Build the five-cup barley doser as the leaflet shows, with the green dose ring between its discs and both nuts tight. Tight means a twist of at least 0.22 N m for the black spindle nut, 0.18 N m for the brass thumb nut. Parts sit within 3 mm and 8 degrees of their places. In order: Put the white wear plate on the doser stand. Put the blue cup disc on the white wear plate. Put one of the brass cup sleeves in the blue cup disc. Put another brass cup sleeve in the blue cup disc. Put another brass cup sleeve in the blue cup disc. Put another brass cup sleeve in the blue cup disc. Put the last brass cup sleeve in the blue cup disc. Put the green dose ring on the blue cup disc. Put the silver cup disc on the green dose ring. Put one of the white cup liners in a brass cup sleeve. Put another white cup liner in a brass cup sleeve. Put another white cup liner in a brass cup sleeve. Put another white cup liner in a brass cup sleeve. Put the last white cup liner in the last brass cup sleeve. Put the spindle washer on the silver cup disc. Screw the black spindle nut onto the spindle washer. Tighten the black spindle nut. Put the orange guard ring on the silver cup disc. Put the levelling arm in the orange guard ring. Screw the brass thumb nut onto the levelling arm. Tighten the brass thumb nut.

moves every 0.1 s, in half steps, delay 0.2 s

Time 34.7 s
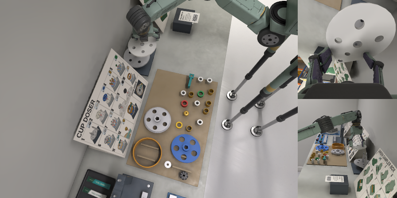C567 R482687412500590543401505489090e557643434

R459506528501482503500
R478516514501492503500
R492526504
R497530501499500502500
R498528499
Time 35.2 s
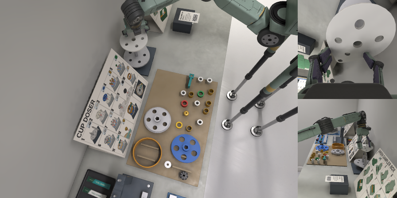C567 R473690418492590543404505472090e556646436

R500518500
hold
hold
hold
hold
hold
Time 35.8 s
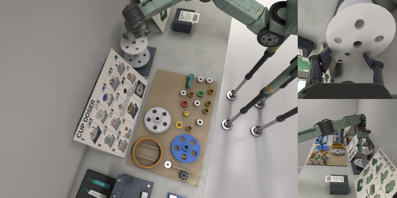C567 R473694418492590542404504472090e556648437

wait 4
R499502497
R499510497
R498516499
R500522500
R500526500e499504504
R500528500
R500526500
